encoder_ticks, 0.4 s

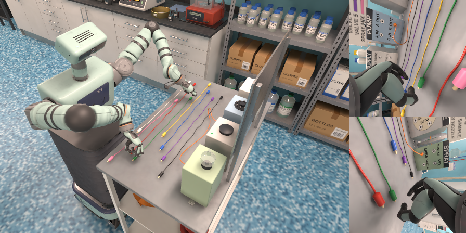R joints 127 32 -106 128 110 -113 145, 405 -78 39, 3 -50 -86, 100 5 0, 12, tips 15 22 90, 15 57 91, 5 36 62. L joints 58 120 -67 139 57 -64 73, 401 463 39, 2 51 -86, -100 5 0, 13, tips 14 -22 90, 15 -57 92, 5 -37 62. Torso joints 187. Base. Camera 892 -504 864, -39 62 -68, 84 54 1
3489,2415,837,3502,3295,765,3699,12,15,22,90,15,57,91,5,36,62,2704,3411,1284,3630,2693,1317,2881,13,14,-22,90,15,-57,92,5,-37,62,187,0,0,2048

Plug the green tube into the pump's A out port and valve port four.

3490,2402,825,3490,3308,769,3720,12,15,22,90,15,57,91,5,36,62,2698,3393,1282,3627,2692,1278,2926,13,15,-22,90,15,-57,92,5,-36,61,187,0,0,2048
